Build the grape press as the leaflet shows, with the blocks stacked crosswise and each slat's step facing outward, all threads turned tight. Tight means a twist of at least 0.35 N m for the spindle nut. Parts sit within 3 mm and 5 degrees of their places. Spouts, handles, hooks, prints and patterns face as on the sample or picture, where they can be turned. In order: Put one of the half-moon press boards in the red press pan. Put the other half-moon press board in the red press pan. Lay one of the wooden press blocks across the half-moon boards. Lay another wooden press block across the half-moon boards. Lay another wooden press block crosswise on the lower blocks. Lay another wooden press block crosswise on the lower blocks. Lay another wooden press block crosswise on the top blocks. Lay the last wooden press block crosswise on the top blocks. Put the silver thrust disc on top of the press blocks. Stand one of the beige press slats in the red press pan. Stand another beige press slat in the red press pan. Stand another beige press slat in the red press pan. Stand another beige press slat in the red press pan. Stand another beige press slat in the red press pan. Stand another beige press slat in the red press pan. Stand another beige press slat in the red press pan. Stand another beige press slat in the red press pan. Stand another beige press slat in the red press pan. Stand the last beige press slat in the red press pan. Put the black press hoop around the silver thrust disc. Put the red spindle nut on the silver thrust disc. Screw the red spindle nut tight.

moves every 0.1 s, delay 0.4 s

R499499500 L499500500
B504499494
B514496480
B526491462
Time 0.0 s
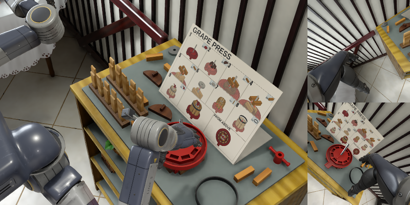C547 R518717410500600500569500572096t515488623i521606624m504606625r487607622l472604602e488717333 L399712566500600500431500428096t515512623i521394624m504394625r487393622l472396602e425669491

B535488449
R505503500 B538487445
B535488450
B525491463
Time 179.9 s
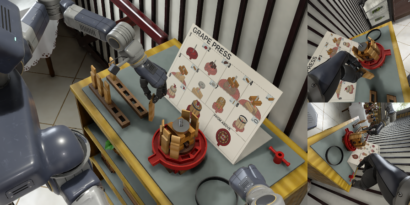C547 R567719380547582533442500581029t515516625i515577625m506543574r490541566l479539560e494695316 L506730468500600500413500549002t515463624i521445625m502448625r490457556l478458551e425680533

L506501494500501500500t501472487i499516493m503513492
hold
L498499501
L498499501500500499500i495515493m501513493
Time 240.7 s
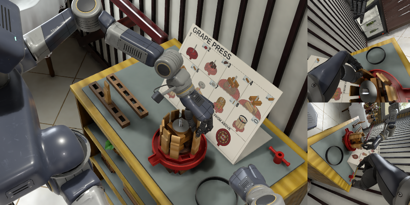C547 R567719380547582533442500581029t515516625i515577625m506543574r490541566l479539560e493695316 L538734440503600492419507558002t513463624i521447626m504446625r490457556l478458551e454669506

L498507501e502502498
L498504500
L498501500
hold
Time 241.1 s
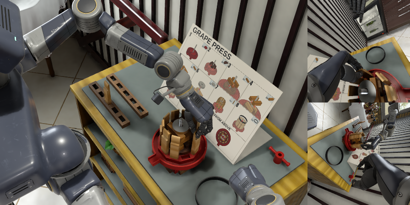C547 R567719380547582533442500581029t515516625i515577625m506543574r490541566l479539560e493695316 L538736440503600492419507558002t513463624i521447626m504446625r490457556l478458551e455671506

hold
Lt501479492i499515494m501510495
L498499501t500493498i500505499m501503499
L498498501t500501500i500499500m500499500
L499497500t500502500i499498500m499498500
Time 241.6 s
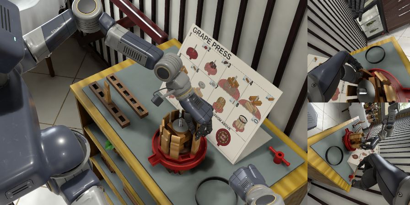C547 R567719380547582533442500581029t515516625i515577625m506543574r490541566l479539560e493695316 L538737440503600492419508558002t513463624i521447626m504446625r490457556l478458551e455670506

L499489500t500502499i499495500m499497499
L499480500t500502499i500493500m499496500
L500470499500504500500t501510499i500482499m500488500r500502504l500502504
L499466499500509500500t502512500i501481498m501486500l500501503e501496497
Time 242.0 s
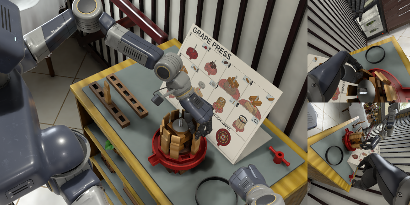C547 R567719380547582533442500581029t515516625i515577625m506543574r490541566l479539560e493695316 L538736440503600492419507558005t513466625i521447626m505445626r490457556l478458551e455670506

L489474507500514500500t502508501i502487499m502490500r500502507l501502506
L478486518501516500500i502496500m502495500r500500504
L471494525501517500500i502500500r500500504l500500503
L468498525501519501500i501501500l500500502e485511521
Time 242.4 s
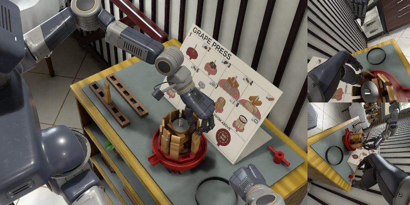C547 R567719380547582533442500581029t515516625i515577625m506543574r490541566l479539560e493695316 L539727439503600492421507561022t513473624i521436626m504436625r490458558l478460553e454668505

L469501524501519501500r500500502l500500502e486511518
L471502523500519500500e487512516
L471502523500519500500r500501501e488511514
L471502523501519500500r500501501
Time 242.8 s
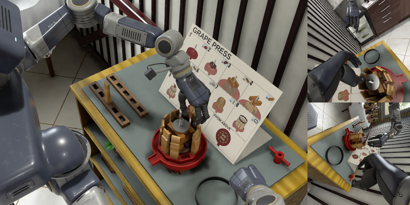C547 R567719380547582533442500581029t515516625i515577625m506543574r490541566l479539560e493695316 L530721447501600493438506578035t515478625i523428625m506429625r490459564l478461558e448671515

L472502522501519500500
L472502522501519501500
L472502522501519501500e491504507
L473502522501518500500e491502507
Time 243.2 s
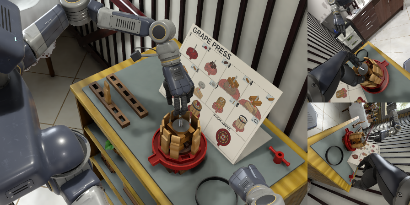C547 R567719380547582533442500581029t515516625i515577625m506543574r490541566l479539560e493695316 L517722458499600493463506593035t515478625i523429625m506429625r490459565l478461559e441675522

L473502521501518500500e492502506
L472503522501519500500
L472503522501519500500
L473502522501519500500
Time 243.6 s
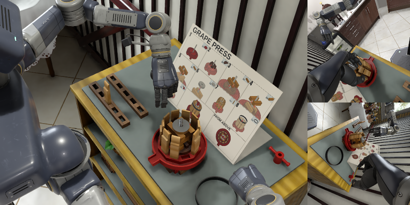C547 R567719380547582533442500581029t515516625i515577625m506543574r490541566l479539560e493695316 L506723468498600495491505599035t515478625i523429625m506429625r490460566l478461559e436678526

L472502522501519500500e491499505
L472502522501518499500e489498506
L471502523501518499500e490501506
L471502523501519500500e488501506
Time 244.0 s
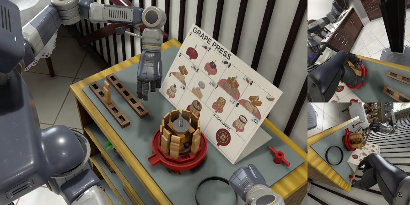C547 R567719380547582533442500581029t515516625i515577625m506543574r490541566l479539560e493695316 L494724477498600497519503598035t515478625i523429625m506429625r490460566l478461559e432680529

L471503523500519500500e487500506
L471504524500519500500e484493506
L470506524501519499500e483484505
L470508524501518499500e482480504
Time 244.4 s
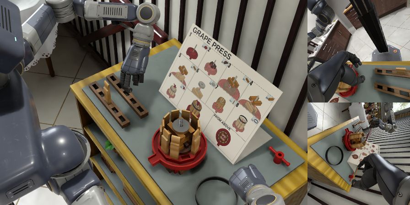C547 R567719380547582533442500581029t515516625i515577625m506543574r490541566l479539560e493695316 L483725487498600499546502589035t515478625i523429625m506429625r490460566l478461559e426680532

L472515522500517500500e485480502
L476521519500516500500e491489501
L485522512500512500500e495503502
L493520505500507500500e502509501
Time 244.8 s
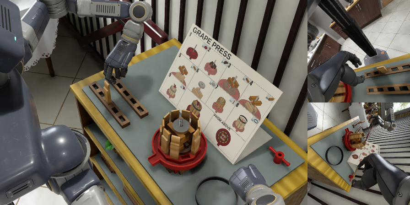C547 R567719380547582533442500581029t515516625i515577625m506543574r490541566l479539560e493695316 L472727496499600500566501575035t515478625i523429625m506429625r490460566l478461559e421676534

L498512501
L499504499
hold
hold
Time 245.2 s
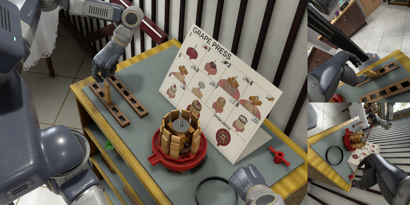C547 R567719380547582533442500581029t515516625i515577625m506543574r490541566l479539560e493695316 L463736505500600500582501557035t515478625i523429625m506429625r490460566l478461559e416673536

L498508500t500494500i500504500m500504500
L498517501m500505500
L499518501t500494500i500505500m500505500
L499514500t500494500i500505500m500505500
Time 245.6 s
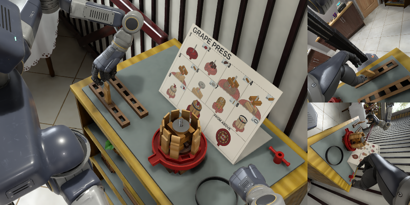C547 R567719380547582533442500581029t515516625i515577625m506543574r490541566l479539560e493695316 L463739504499600500583500556035t515478625i523429625m506429625r490460566l478461559e416674536

L498508500t500495500i500505500m500505500
Lt500495500i500505500m500505500e502497499
Lt500494500i500505500m500505500
Lt500495500i500505500m500505500
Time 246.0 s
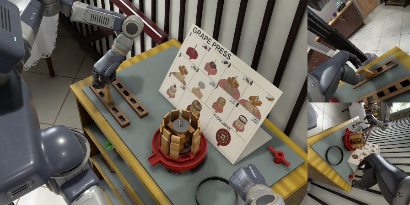C547 R567719380547582533442500581029t515516625i515577625m506543574r490541566l479539560e493695316 L463745505499600500583501556023t515472625i523434625m506434625r490460566l478461559e417678536

Lt500494500i500505500m500505500
Lt500494500i500505500m500505500
Lt500499500m500501500
Lt501488495i499505498m500505497r500500499l500500499
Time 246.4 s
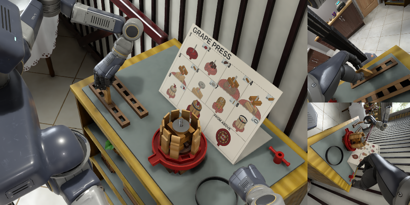C547 R567719380547582533442500581029t515516625i515577625m506543574r490541566l479539560e493695316 L462746505499600500583500556010t515465625i523440625m506440625r490460566l478461559e417677536

L499500500t503476489i498510495m499510494r500500497l501500497
L499499500t504469485i497513494m499514493
L499491500i497514494m499513493r500500497l501499497
L499481500m500514493r500500497
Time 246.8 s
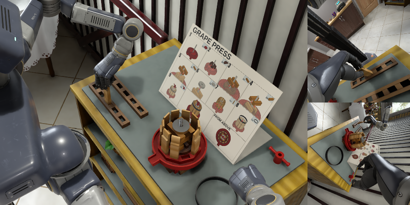C547 R567719380547582533442500581029t515516625i515577625m506543574r490541566l479539560e493695316 L462746505499600500583501556005t515463626i524444626m506443626r490460566l478461559e417677536

L499473497500499499500t504472487r500500497l500500498
L499469493500496499500r500500497l500500498e498484498
L502472481500493500500e502486497
L505478467500490500500r500499497l500499498e509489495
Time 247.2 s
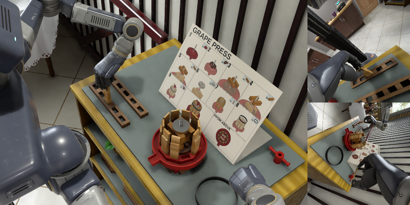C547 R567719380547582533442500581029t515516625i515577625m506543574r490541566l479539560e493695316 L462745505499600500583501556002t515460624i523444625m505444625r490460563l479460556e417677536

L507486457500487500500e513493494
L508492452500486500500e514496494
L509496450500485500500r499499499l500499498e515498494
L509498449499484500500e515499494
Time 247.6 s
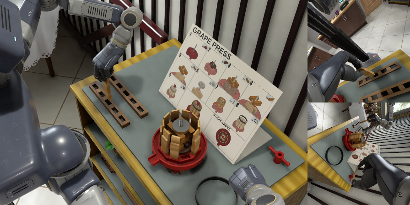C547 R567719380547582533442500581029t515516625i515577625m506543574r490541566l479539560e493695316 L463733501500600500580500561002t516461624i523444625m508444625r491460559l479460554e416671535

L509499449499484499500e517499492
L509499450499484499500r500498499e517496491
L512500451500484499500e522505490
L517500452500483500500e525511489
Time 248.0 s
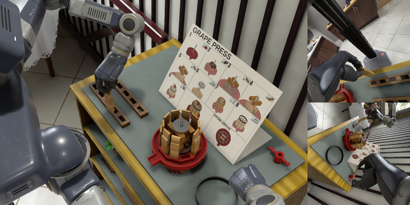C547 R567719380547582533442500581029t515516625i515577625m506543574r490541566l479539560e493695316 L468729478499600501563500577002t516461624i523444625m508444625r490459557l478459551e423668532

L524499456499483500500e527507485
L531499461499483499500e527499481
L537500466500483499500e528498478
L542499472500484499500e527500477
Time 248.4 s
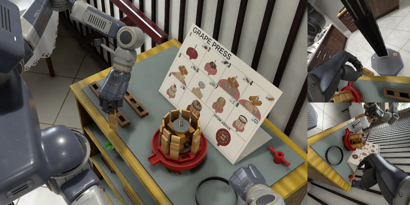C547 R567719380547582533442500581029t515516625i515577625m506543574r490541566l479539560e493695316 L472728456499600501543499590002t516461624i523444625m508444625r490457556l478458551e432669527

L546499479499484499500e524500477
L548500483499484499500e523501476
L549500485500484499500e523503474
L549499486501484499500e522503472
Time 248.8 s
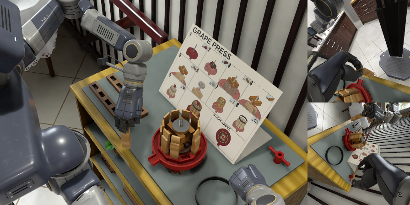C547 R567719380547582533442500581029t515516625i515577625m506543574r490541566l479539560e493695316 L487728439499600501519500598002t516461624i523444625m508444625r490457556l478458550e444668517

L548499486500485498500e521505471
L546500486500487498500e521506468
L541501489501488499500i498513494m497515492e518507469
L535501491501490499500e515507471
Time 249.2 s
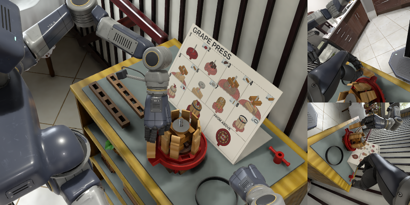C547 R567719380547582533442500581029t515516625i515577625m506543574r490541566l479539560e493695316 L508728431499600500495500600002t516461624i523444625m508444625r490457556l478458550e454669506

L526502494500494499500e512506475
L517503497500497499500e508507482
L508502500
hold
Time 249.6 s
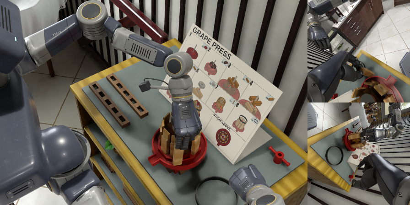C547 R567719380547582533442500581029t515516625i515577625m506543574r490541566l479539560e493695316 L527728424499600500476500597002t516461624i524444625m509444625r490457556l478458550e462672493

hold
hold
L496501509499500499500
L493503517499499498500i497512495m495516491
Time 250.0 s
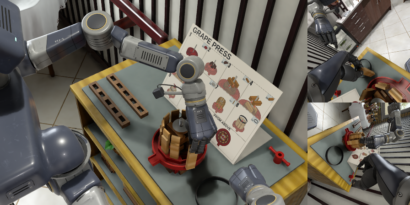C547 R567719380547582533442500581029t515516625i515577625m506543574r490541566l479539560e493695316 L534729423499600500472500596002t516461624i524444625m510444625r490457556l478458550e464673488

L491503524499499498500
L491502525499499498500
L492502520e491498516
L494501513
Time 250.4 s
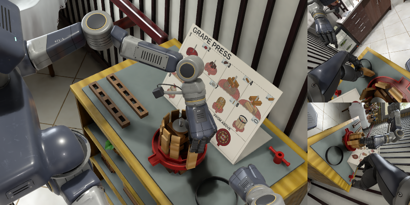C547 R567719380547582533442500581029t515516625i515577625m506543574r490541566l479539560e493695316 L534730425501600499472501596002t516461624i524444625m510444625r490457556l478458550e462674493

L496500506
hold
L498499501
hold
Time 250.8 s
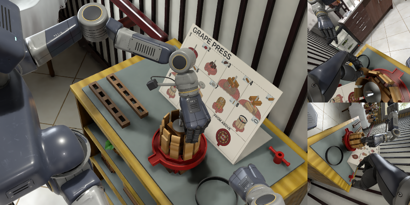C547 R567719381547582533442500581029t515516625i515577625m506543574r490541566l479539560e493695316 L531731435503600498471502596002t516461624i524444625m510444625r490457556l478458550e458673500

hold
hold
L499500499
L499502499t504471486i498511496
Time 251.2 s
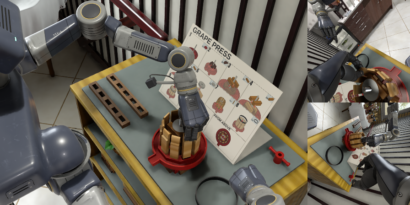C547 R567719380547582533442500581029t515516625i515577625m506543574r490541566l479539560e493695316 L530731436502600498471502596002t516461624i524444625m509444625r490457556l478458550e458673501

L499503500
L498503501
L498503500
L498503500
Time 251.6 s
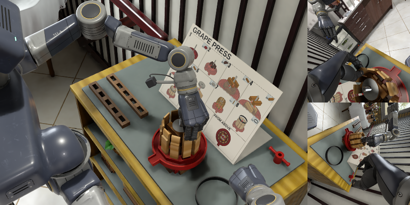C547 R567719380547582533442500581029t515516625i515577625m506543574r490541566l479539560e493695316 L531731435502600498471502596002t516461624i524444625m509444625r490457556l478458550e458673501

hold
L499503501
hold
hold
